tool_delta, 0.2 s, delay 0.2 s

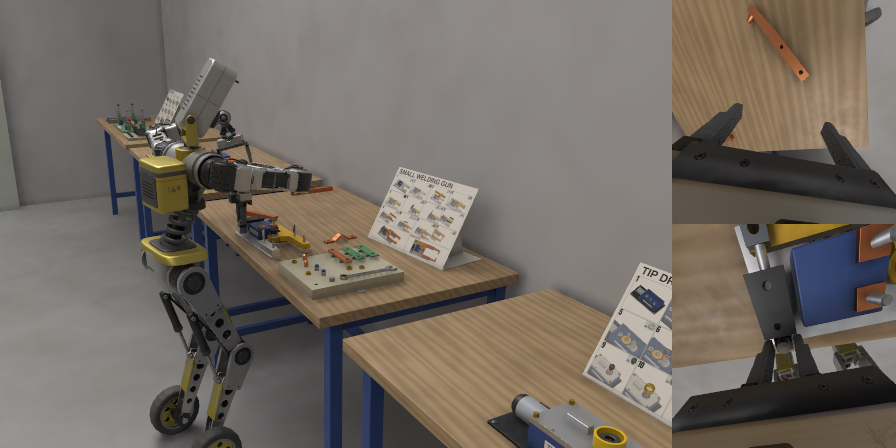R -366 749 2412, 0 100 0, 51 0 -86, 27. L -431 605 2786, 26 97 -2, -97 26 1, 110. Base. Camera 1664, 0 30 95, 100 0 0

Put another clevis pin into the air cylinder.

R515535457 B500500500
